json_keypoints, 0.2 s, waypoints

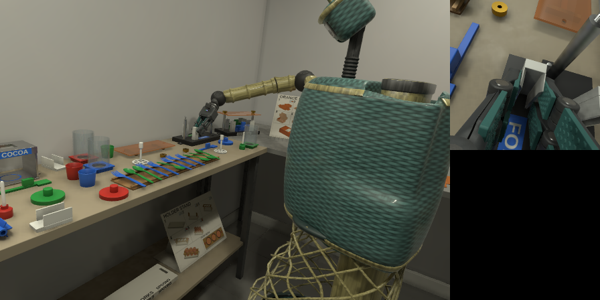R 800 -77 67, -10 70 -71, 99 14 0, 20. Base. Camera -313 1017 404, 62 -74 -26, -75 -66 10
{"arm": {"points": [811.4, -160.8, 152.0, 779.8, -79.6, 67.1, 819.7, -74.0, 67.2]}, "base": [0.0, 0.0, 0.000]}

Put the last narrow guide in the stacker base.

{"arm": {"points": [811.6, -160.1, 152.7, 772.9, -79.9, 67.7, 826.9, -72.3, 67.8]}}
